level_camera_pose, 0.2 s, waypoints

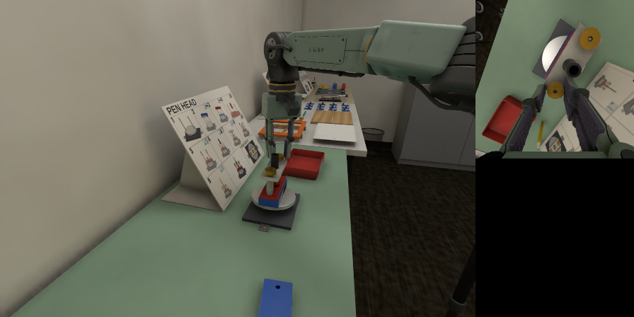R 102 243 632, 0 100 0, -98 0 -19, 31. Camera 1186, -1 38 92, 100 2 0
R526561408500600500402500481031

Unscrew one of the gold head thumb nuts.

R526561408500600500411500545031
